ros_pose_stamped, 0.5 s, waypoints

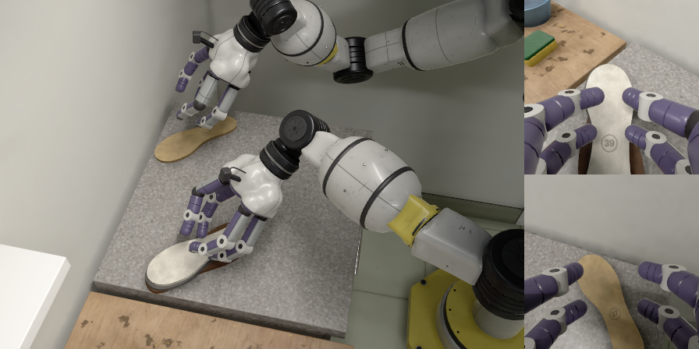R 851 -568 131, 61 -17 -78, -26 -97 1, 73, tips 29 -50 234, 29 49 234, -29 49 234, -29 -49 234. L 947 -203 67, 76 8 -64, 11 -99 1, 23, tips 29 26 233, 29 -23 233, -29 -33 235, -29 32 235. Camera 1041 451 1100, -22 -59 -78, -93 37 -1
right_pose: {position: {x: 0.8512, y: -0.5679, z: 0.1312}, orientation: {x: 0.935, y: -0.120, z: 0.329, w: 0.046}}
right_gripper: {position: 0.0733}
right_thumb: {thumb_x: 0.0295, thumb_y: -0.0502, thumb_z: 0.2340}
right_index: {index_x: 0.0295, index_y: 0.0487, index_z: 0.2341}
right_middle: {middle_x: -0.0295, middle_y: 0.0493, middle_z: 0.2339}
right_ring: {ring_x: -0.0295, ring_y: -0.0491, ring_z: 0.2337}
left_pose: {position: {x: 0.9471, y: -0.2030, z: 0.0674}, orientation: {x: -0.904, y: -0.053, z: -0.423, w: 0.022}}
left_gripper: {position: 0.0232}
left_thumb: {thumb_x: 0.0295, thumb_y: 0.0263, thumb_z: 0.2333}
left_index: {index_x: 0.0295, index_y: -0.0225, index_z: 0.2325}
left_middle: {middle_x: -0.0295, middle_y: -0.0332, middle_z: 0.2347}
left_ring: {ring_x: -0.0295, ring_y: 0.0324, ring_z: 0.2349}

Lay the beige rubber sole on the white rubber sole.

right_pose: {position: {x: 0.8485, y: -0.5675, z: 0.0966}, orientation: {x: 0.942, y: 0.041, z: 0.333, w: -0.015}}
right_gripper: {position: 0.0786}
right_thumb: {thumb_x: 0.0295, thumb_y: -0.0517, thumb_z: 0.2344}
right_index: {index_x: 0.0295, index_y: 0.0522, index_z: 0.2344}
right_middle: {middle_x: -0.0295, middle_y: 0.0514, middle_z: 0.2342}
right_ring: {ring_x: -0.0295, ring_y: -0.0517, ring_z: 0.2341}
left_pose: {position: {x: 0.9457, y: -0.2024, z: 0.0851}, orientation: {x: -0.905, y: -0.053, z: -0.422, w: 0.021}}
left_gripper: {position: 0.0774}
left_thumb: {thumb_x: 0.0295, thumb_y: 0.0518, thumb_z: 0.2344}
left_index: {index_x: 0.0295, index_y: -0.0517, index_z: 0.2344}
left_middle: {middle_x: -0.0295, middle_y: -0.0522, middle_z: 0.2342}
left_ring: {ring_x: -0.0295, ring_y: 0.0520, ring_z: 0.2344}
